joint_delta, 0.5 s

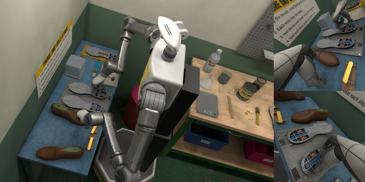R joints 43 55 -102 124 10 -50 82, 375 -144 38, -28 0 -96, 84 48 -24, 6, tips 17 35 122, 19 67 123, 7 47 80, -10 44 71. L joints -3 44 -44 135 17 -63 20, 393 173 103, -1 0 -100, -77 64 1, 45, tips 12 -9 132, 16 -93 134, 7 -47 80, -11 -43 71. Torso joints 890. Base. Camera 231 931 1439, -7 -64 -76, -95 -18 24

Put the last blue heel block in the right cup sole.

R664494339408621856232501t500500500i500500500m500500500r500500499 L499500500499500501499500t500500500i500500500m500500500r500500500 T501 B500500500
